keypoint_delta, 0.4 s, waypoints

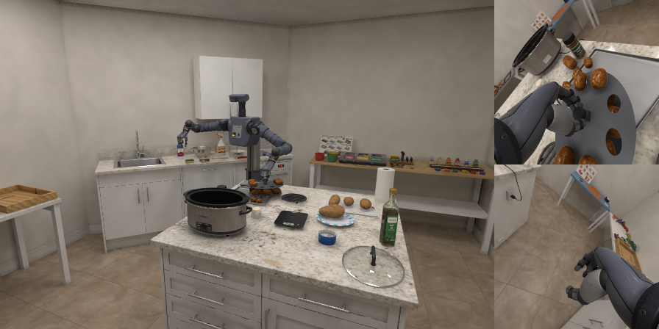R -585 426 2632, 0 100 1, -50 0 -87, 22, tips 15 21 124, 15 73 126, 7 43 74, -10 40 66, -21 39 59. L 136 588 2071, 1 100 0, 70 -1 71, 21, tips 14 -28 125, 24 -64 125, 6 -63 126, -10 -41 57, -22 -41 52. Base. Camera 715, 0 22 97, 100 0 0

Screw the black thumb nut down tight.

R499500500503501504498501496t500500500i500500500m500500500r500500500l500500499 L499499500497501474499500526t500501500i500499500m500499500r500500500l500500501 B500500500
